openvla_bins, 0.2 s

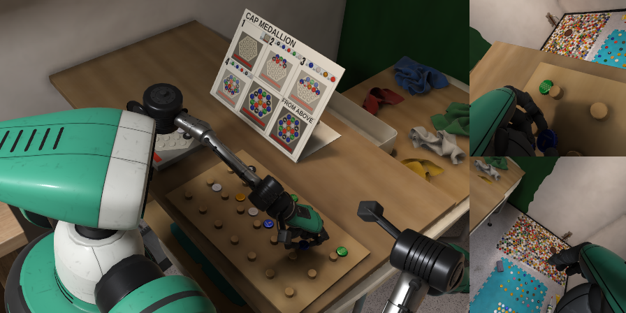R 296 206 775, 0 71 70, 82 -40 41, 96, tips 15 -12 123, 21 106 124, 4 106 125, -13 107 122, -28 104 102. L 167 219 1242, -3 72 70, -99 10 -14, 13, tips 17 -27 107, 17 -66 108, 6 -44 66, -10 -41 60, -22 -41 54. Base. Camera 1914, 0 -71 -70

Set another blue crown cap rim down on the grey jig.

128 128 128 128 128 128 255 128 128 128 128 128 128 128 128 128 128 128 128 128 128 128 107 108 149 128 128 128 0 128 128 128 128 128 128 128 128 128 128 128 128 128 128 128 128 128 128
